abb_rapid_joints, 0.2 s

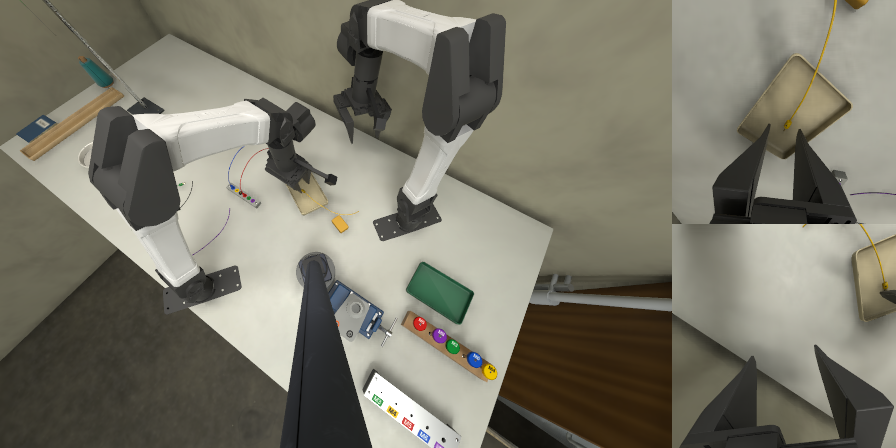R joints 10 6 98 78 87 9, 299 -243 122, -6 5 -100, -1 100 5, 75. L joints 56 24 94 58 96 93, 254 -40 36, 11 0 -99, -59 80 -7, 34. Camera -107 -18 619, 34 -12 -93, -32 -95 0
T_ROB_R: MoveAbsJ [9.5,6.4,98.4,78.3,86.6,9.0], vmax, fine, tool0;
T_ROB_R: g_MoveTo 75.0;
T_ROB_L: MoveAbsJ [56.3,24.3,93.8,58.4,95.5,92.7], vmax, fine, tool0;
T_ROB_L: g_MoveTo 34.4;

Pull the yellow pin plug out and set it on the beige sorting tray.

T_ROB_L: MoveAbsJ [55.8,22.0,87.0,64.5,94.1,92.2], vmax, fine, tool0;
